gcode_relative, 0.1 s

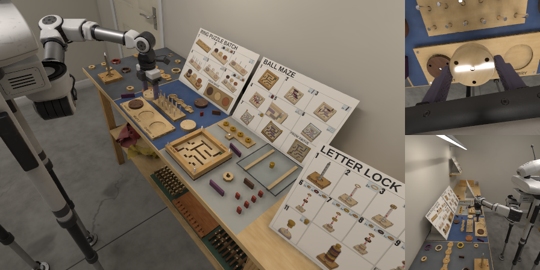R 608 58 115, 0 1 -100, 9 -100 -1, 68. Base. Camera 181 -800 696, 49 57 -66, 78 -63 4

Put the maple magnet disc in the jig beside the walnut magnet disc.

G91 G1 X-10.4 Y-2.1 Z-14.9 A0.1 B-0.2 C0.2 S58.3
